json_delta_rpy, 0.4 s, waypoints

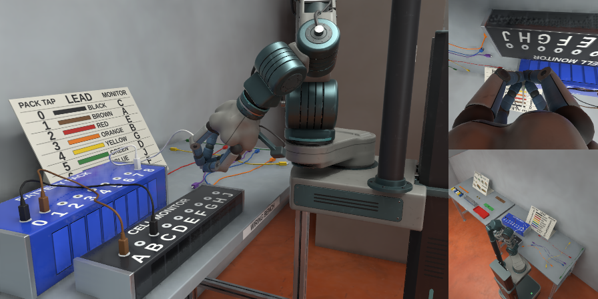R 285 330 143, 65 -15 -75, 57 75 34, 5, tips 0 -6 157, 10 0 158, 0 17 155, -17 0 155. Base. Camera -119 1043 360, 45 -87 -23, -89 -46 -1

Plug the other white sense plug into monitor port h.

{"arm": {"position": {"x": -2.2, "y": -5.9, "z": -19.7}, "rotation": {"roll": 4.1, "pitch": -2.3, "yaw": 0.8}, "grip": 0.00, "thumb": {"thumb_x": 0.0, "thumb_y": 21.0, "thumb_z": -14.4}, "index": {"index_x": -32.8, "index_y": 0.0, "index_z": -24.9}, "middle": {"middle_x": 0.0, "middle_y": -27.3, "middle_z": -17.4}, "ring": {"ring_x": 28.0, "ring_y": 0.0, "ring_z": -18.3}}}
